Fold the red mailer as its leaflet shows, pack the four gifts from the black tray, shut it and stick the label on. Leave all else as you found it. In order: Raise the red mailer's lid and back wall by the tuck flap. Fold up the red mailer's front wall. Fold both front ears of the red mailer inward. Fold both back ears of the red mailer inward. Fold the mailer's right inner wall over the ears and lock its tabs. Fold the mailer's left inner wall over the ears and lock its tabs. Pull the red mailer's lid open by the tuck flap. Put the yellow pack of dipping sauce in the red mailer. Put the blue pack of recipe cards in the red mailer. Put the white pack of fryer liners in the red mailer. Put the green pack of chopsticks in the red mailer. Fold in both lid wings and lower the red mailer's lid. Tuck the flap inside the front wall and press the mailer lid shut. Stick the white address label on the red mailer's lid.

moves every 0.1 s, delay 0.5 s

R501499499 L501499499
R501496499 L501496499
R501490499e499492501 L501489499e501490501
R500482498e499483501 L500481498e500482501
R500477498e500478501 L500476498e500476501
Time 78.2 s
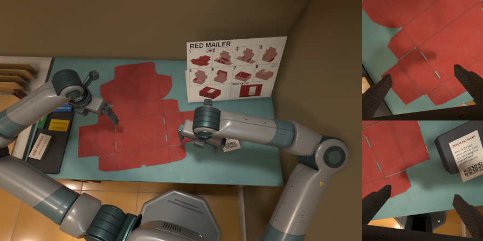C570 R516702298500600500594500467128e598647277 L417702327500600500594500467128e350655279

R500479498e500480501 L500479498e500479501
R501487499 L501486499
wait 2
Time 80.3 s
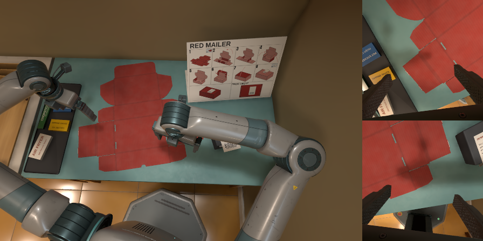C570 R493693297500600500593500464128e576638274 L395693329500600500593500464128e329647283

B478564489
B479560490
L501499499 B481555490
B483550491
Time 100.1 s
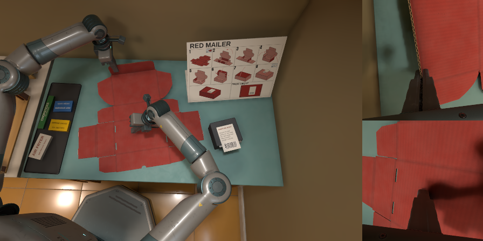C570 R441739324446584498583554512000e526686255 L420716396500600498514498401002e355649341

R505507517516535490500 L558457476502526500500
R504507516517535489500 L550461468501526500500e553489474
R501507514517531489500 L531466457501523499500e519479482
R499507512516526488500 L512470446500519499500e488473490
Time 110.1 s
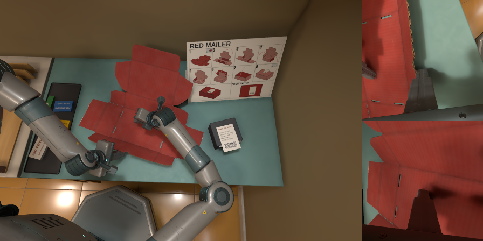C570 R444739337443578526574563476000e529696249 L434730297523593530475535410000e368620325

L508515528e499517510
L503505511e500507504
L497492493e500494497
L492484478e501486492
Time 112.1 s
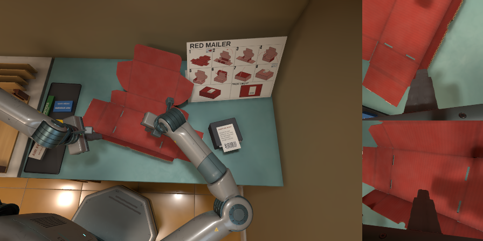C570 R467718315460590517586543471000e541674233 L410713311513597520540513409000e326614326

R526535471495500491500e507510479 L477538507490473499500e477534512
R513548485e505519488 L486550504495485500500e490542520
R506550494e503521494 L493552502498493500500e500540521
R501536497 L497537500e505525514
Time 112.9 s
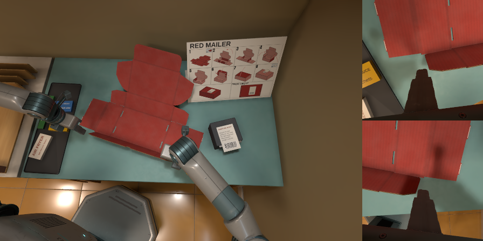C570 R494725284490599504594511469000e548671213 L390725318510599497594490468000e304629329

R500500500
hold
hold
R500499500
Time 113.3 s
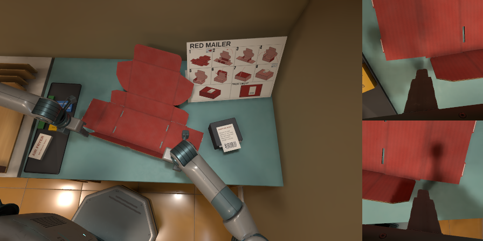C570 R494734284490599503594510469000e549675212 L389734318510599497595490470000e305635333

hold
hold
hold
R499499499
hold
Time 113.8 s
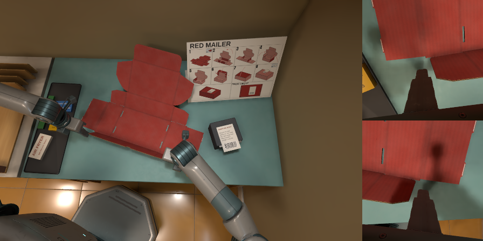C570 R494734284490599503594510469000e549676212 L389734318510599497595490469000e305635333

R497499500 L502500502500501500500
R492499501500502500500 L506500506500503500500
R490498503500503500500 L509499509
R491497506 L510497508
R496495510 L509495509500501499500
R501493515501500501500 L507493513
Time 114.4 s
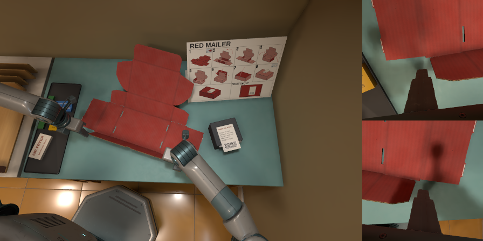C570 R494734284490599503594510469000e549676212 L390734319510599497595490469000e305635333

R503488521501500502500 L510488519500500498500
R502482529501500503500 L516482524499500497500
R495477535501500503500 L525478524499500496500e513495501
R485475538501500503500 L535475521499500496500
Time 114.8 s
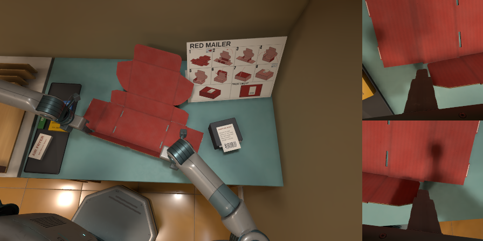C570 R492734286490599503594510466000e548675215 L393734321509599496594490467000e307635334

R474476536502500503500 L542477512499500496500
R464480531502500504500 L548480503499500496500
R458486525502500504500e482493535 L548487494499500496500
R458493519 L544493488
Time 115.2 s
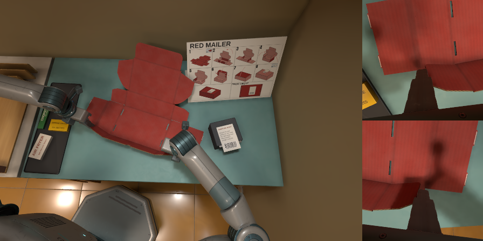C570 R493728295488599504593513466000e546674222 L398729329512599495593487467000e309635334

R459503511502500503500 L538504482499500496500
R458516502502500505500 L534517476499500494500e528506506
R458532492503500507500 L527533469498500493500e525513508
R461546483 L519546462499500494500
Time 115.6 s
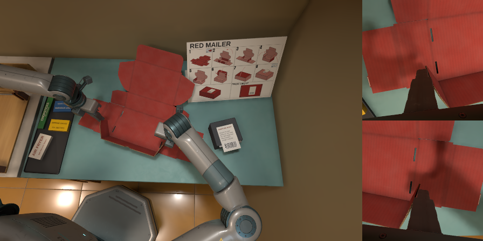C570 R484722306484599505593517466000e542671231 L411722332515599494593483467000e317633335

R478538488 L510537476
R503511508 L502510508500500499500
R528485523499500497500 L492485536501500503500
R542474523497500493500 L480475545502500508500
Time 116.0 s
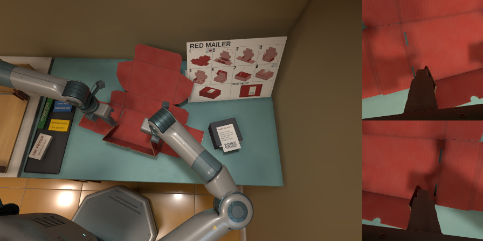C570 R469725310480598507592521467000e537671241 L425725326520598493592479467000e330632336

R546477509496500490500 L468477536503500510500e487488494
R547483491497500490500 L458482522504500510500e481486492
R549489476498500492500 L447489512503500508500e467490492
R554494467499500495500 L437494508e450500492
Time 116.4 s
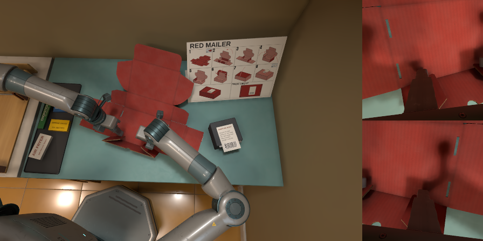C570 R464734309477597509591525467000e537679241 L429734322523597492591475467000e336637339

R554500477 L443501517e450508494
R549506501 L461507531
R539511526e497505507 L484511545
R531514543e488504525 L503513552
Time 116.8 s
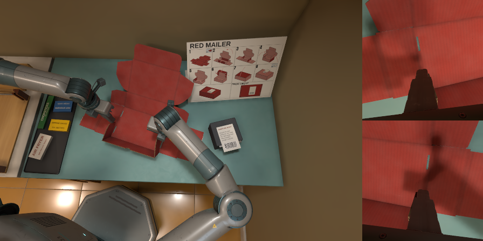C570 R480727311487599504593514466000e537673241 L417727334513599495593486467000e330633337

R524514550e483502533 L513513554
R520512552e479504538 L516513553
R519510552 L517511552
R518511552 L517511552e534517512
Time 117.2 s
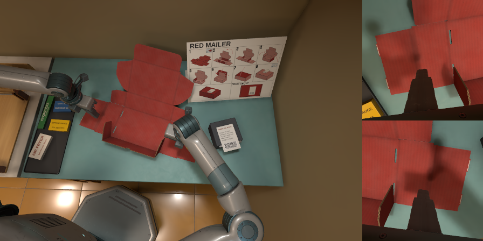C570 R498728306490599504593511466000e543673228 L400728341511599496594489466000e313635335

R515510543 L514510543e529515510
R508506526 L509506526
R503502510
hold
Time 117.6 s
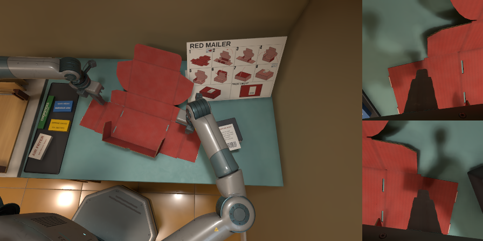C570 R508733325489599503593511466000e537674241 L405733363510599495594489467000e321643339

hold
L500499499501500500500
R497501502500499500500 L500501498
R493503505500498500500 L501503495501498500500
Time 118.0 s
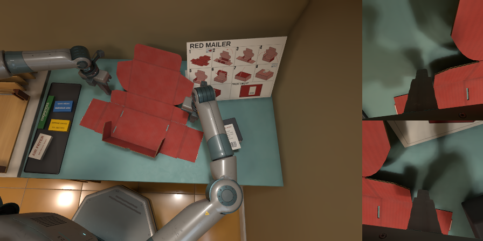C570 R512736336489599503593511466000e531675249 L409736374510599495594489467000e327646341

R490502505 L503502492
R490498502 L504499490500498500500
R491492496501499500500 L502493489
R493487489 L499488487500500499500
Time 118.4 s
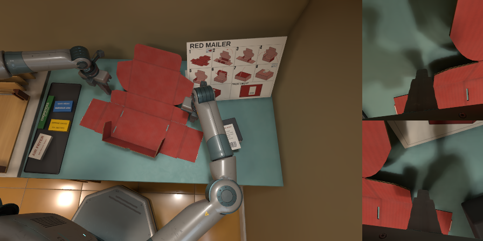C570 R512736336490599503594511466000e531675249 L409736374510599496594489466000e327646341

R492480484501500501500 L497480483499500498500
R486472482501500502500 L500471477499500497500
R478466484501500503500 L508466474499500497500
R469465489501500504500 L518464472499500497500e506482494
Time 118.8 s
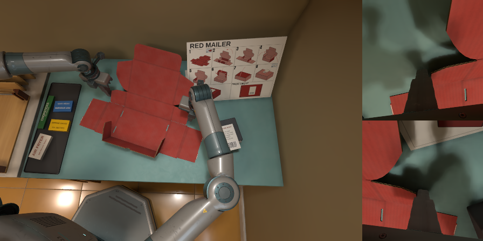C570 R509736338490599503594511468000e530675251 L410736371510599497594490468000e328645341

R461468496501500504500 L529468473498500497500e517484496
R455475503500500504500 L539474476498500496500e527487498
R453484509500500504500 L543484480
R456494513 L543494485499500497500
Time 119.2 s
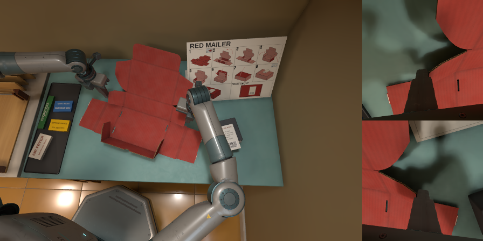C570 R505728332489599505594512468000e533671247 L410728365513599496594487468000e323641339

R461507515501500504500 L540508489499500496500
R463521515502500506500 L539521490498500494500
R467537516503500507500 L535538494498500494500e526526509
R473553517 L532553498498500494500e526534511
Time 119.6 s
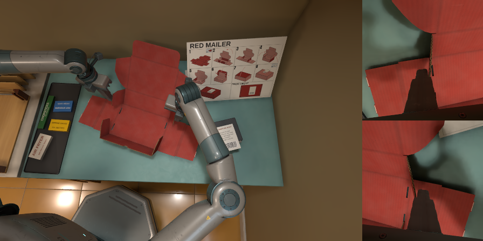C570 R493719332485599505594516469000e531668248 L420719357516599495593483469000e327636338

R484542506501500503500 L516542495
R496507486500500500500 L495507486500500499500
R509473470500500497500 L474473482502500503500
R522461463498500492500 L460461484504500508500
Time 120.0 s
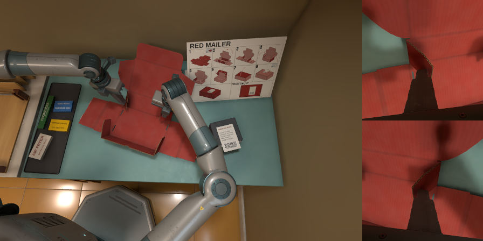C570 R477725339479597507592523469000e525672257 L436725353521597492592478469000e340640340

R535468470497500490500 L455468496504500510500e481472489
R545482483496500490500 L453481512503500511500
R549491483496500491500 L452489514502503509500
R545496470497500493500 L449489500502507506500
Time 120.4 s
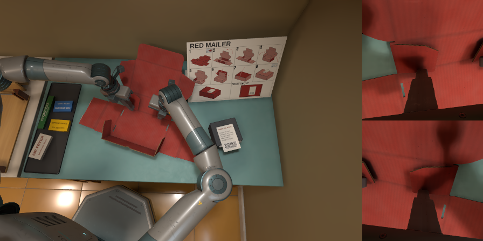C570 R474733339477597507592524469000e525678257 L438734351523597491592475469000e343645341

R541498455498500494500 L453485487503516504510
R539499447498500494500 L464480483503526502509e470494493
R542502451498500495500 L478478488503534501518e482497496
R547508459 L487478494503538501500e490499498
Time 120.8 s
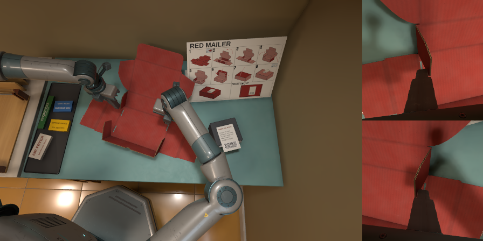C570 R488723329489599504594512468000e531669249 L421723351512599496594488468000e332634337

R551514468499500498500 L492478497503539501527e495500499
R550518475 L493478498503539501500e497500499
R541523483 L494478498503539501540e498501500
R527529490 L493478498503539501540e498501500
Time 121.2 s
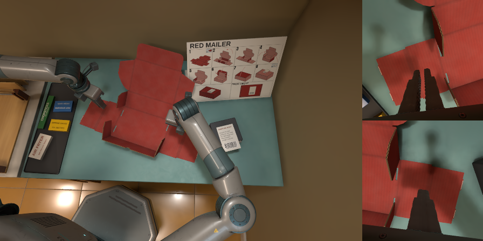C570 R501723314495600502595505468000e538669238 L408718348508600498585492448009e322632336

R514528495 L494483498502532501512e499501500
R505519497 L496489499501520500500
hold
R499500499
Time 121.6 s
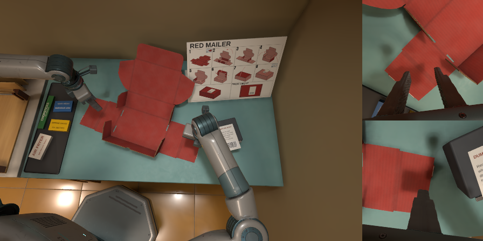C570 R520729303497600501595503468000e546672221 L405710347506600498547495412078e317632334

hold
hold
hold
hold
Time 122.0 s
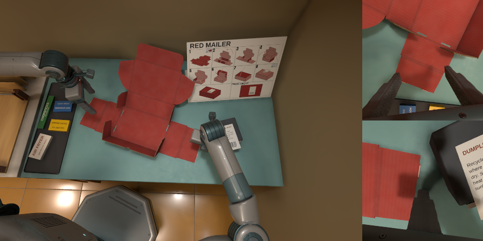C570 R524737302497600501595503468000e547676219 L404705346505600498519497402090e316632334

hold
hold
L499499498
R498499500
L499499498
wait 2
R500499498 L516500501499513500500
R500499498500501500500 L532500504497527500515
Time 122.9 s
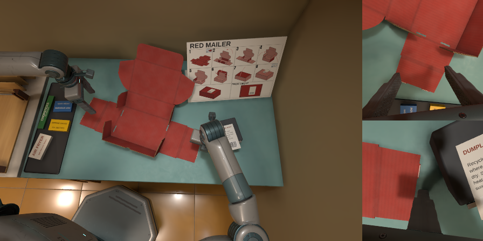C570 R524737302498600501595503468000e547676219 L404706346505600498519497402090e316632334

R500499498 L545502505495537500500
L546504506495538500520e554515512
L537515504496531499500e545517510
L525524502498523499506
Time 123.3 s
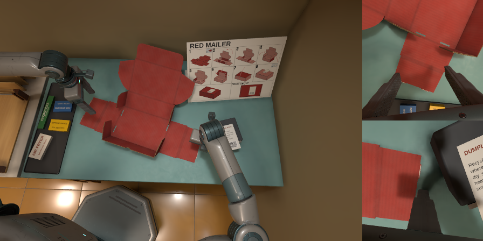C570 R523737302498600501595503468000e547676219 L404705346505600498519497402090e317632334

L512527501499513499500
L504522501
L500515500
L499509498
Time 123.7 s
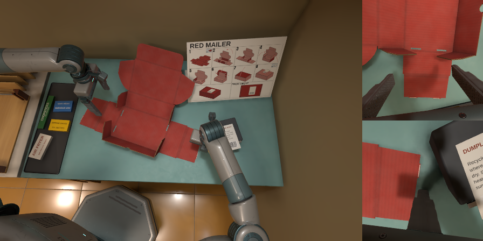C570 R524737302498600501594503467000e547676219 L419707348502600490478491403121e335637339

L497504491502500499500
L494504482503501499500
L491506473505502498500
L490509470507501498500e487493497
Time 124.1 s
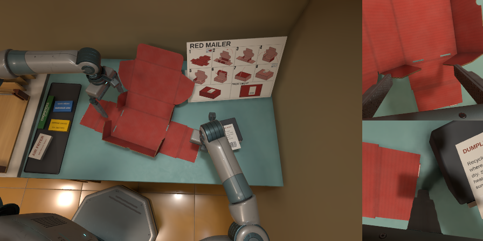C570 R523737301498600501594503467000e547676218 L423715349501599488462490408127e339641340

L493511479505500498500e493496498
L498510492502499500467
L502515499501497500500
L503517501503496499460
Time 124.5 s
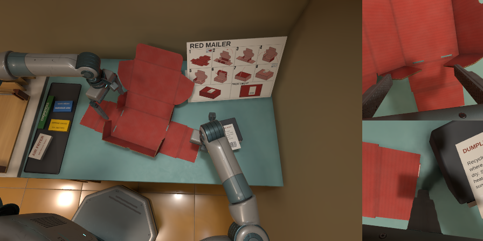C570 R523737301498600501594503467000e547676219 L423716346503600493462495408127e336641340

L502519500505495498460
L500519500507496497464
L499516499506497498500
hold
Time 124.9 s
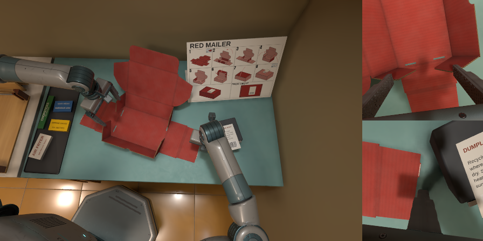C570 R523737301498600501594503467000e547676219 L421717340505600499461501408108e333638339

hold
hold
hold
hold
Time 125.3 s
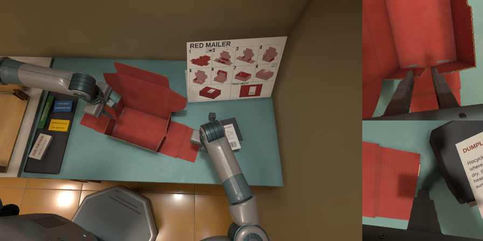C570 R523737301498600501594503467000e547676219 L423721340508599508466510407028e333638339

R499504500
R498509501
R497511501
R496509502e499501504
R493504502
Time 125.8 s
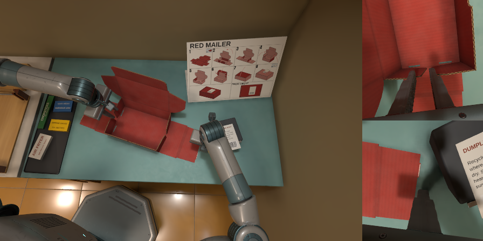C570 R523737301498600501594503467000e547676219 L423721340509599510467513407028e333638339

R491501503
R491500503
hold
R495498502
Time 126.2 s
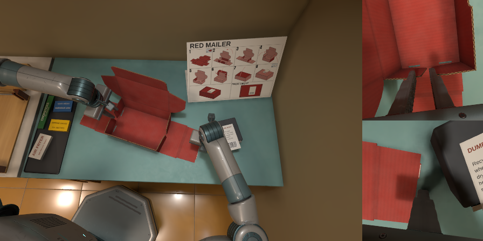C570 R523740302498600501594503467000e547677219 L423721340509599510467513407028e333638339

R495493501
R492481502
R488468504
R481461507
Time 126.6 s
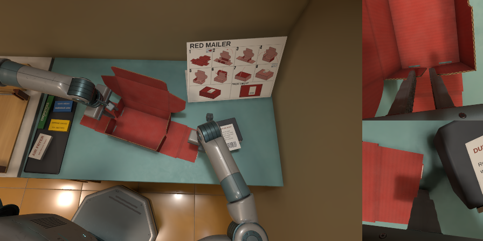C570 R522740302499600501594502467000e546676220 L423721340509599510467513407028e334638339

R474461509
R467466511
R466473511
R486492504
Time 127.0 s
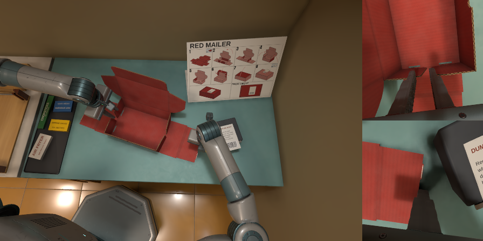C570 R521737302499600501594501467000e546676220 L423721340509599510467513407028e333638339

R513513496
R533535489
R537547487e510521477
R526542491
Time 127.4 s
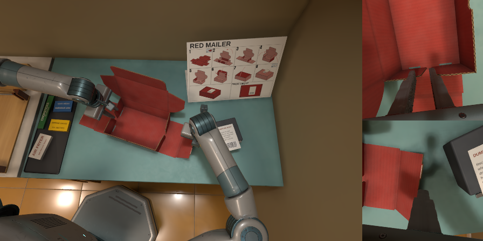C570 R514724305499600501594502467000e544670225 L423721340509599510467513406028e333638339

R513527495
R502511499
hold
R499500500
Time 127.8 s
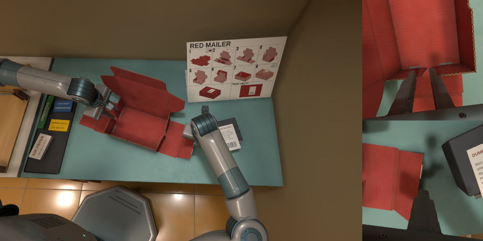C570 R519731303498600501594502467000e546673222 L423721340509599510467513406028e333638339

hold
hold
hold
hold
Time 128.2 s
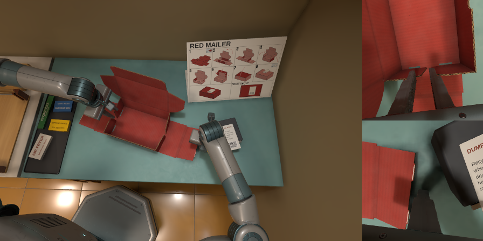C570 R523738302498600501594503467000e547676219 L423721340509599510467513406028e333638339

R499500501
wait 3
R497501501500500501500
R494503502501500503500
R491505502502500506500
R490503502503500508500
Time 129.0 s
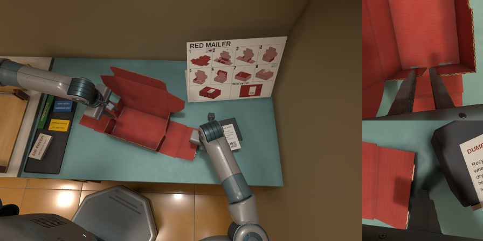C570 R523739302498600501594503467000e547676219 L423721340509599510467513406028e333638339

R490490510508500509500
R489476519513501508500
R485470518516502506500
R479471512516503504500
R477474507516503502500
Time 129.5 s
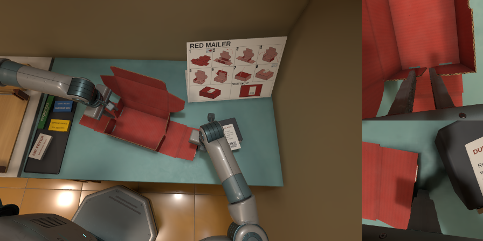C570 R521740302493600502594507467000e547677219 L423721340509599510467513406028e333638339

R476470506517504500512
R465452511519505502500
R452438515521506505533
R450453515522506510500e502496490
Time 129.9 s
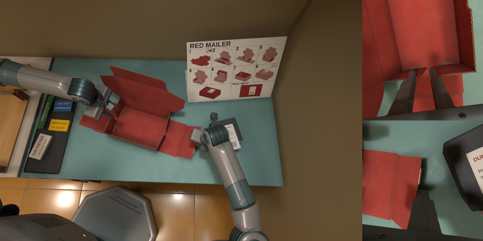C570 R516732308484597520592521468000e549677213 L423721340509599510467513406028e334638339

R457483513523507513524
R465512510522507515500
R465522510519507514516
R454519513514505506500
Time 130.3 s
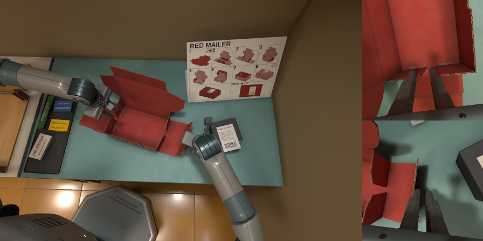C570 R505717311485589542590530468034e550675208 L423721340509599510467513407028e333638339

R444511516507504497497
R449508516501502487500
R465509512496501481493
R483512507493500478500
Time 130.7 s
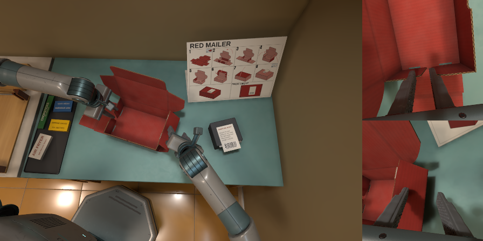C570 R493714315478574563582549471071e551678203 L423721340509599510467513407028e334638339

R492515503492500477500
R498517500492500478500
R501519499493500480489 L497506499499498500500
R505519498494500483500 L495490494499493499500
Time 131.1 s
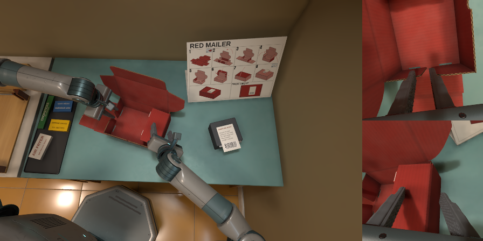C570 R475719321487570570585545471064e547684219 L423721340509599510467513407028e334638339

R506523498494499485482 L496473489500486498500
R510529497492500485500e490500518 L507462484500477497500e508471488
R513534496491500485468e489501519 L523461484501470497496e525466485
R516539495490501487500 L541474486499464498500e547470485
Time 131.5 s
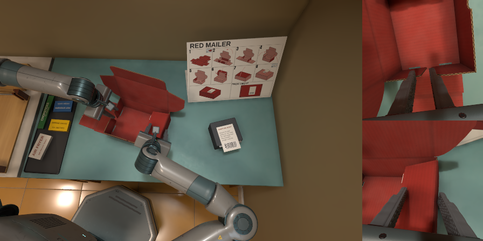C570 R474723321505577564592521468057e542681231 L423721340509599510467513407028e334638339

R518543494490501490460 L555487488498460498495
R519544494490501492460 L563494489498459498500
R496482508505499503516 L489503504501510501500e483504503
hold
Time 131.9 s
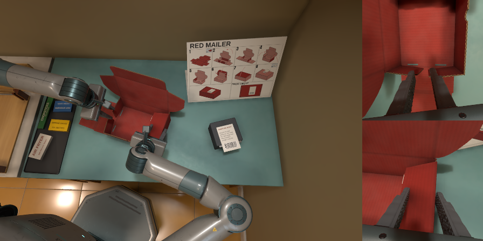C570 R474722321517575564595506468053e538677239 L424710335510599513491514401027e335630336

hold
hold
L499500498
hold
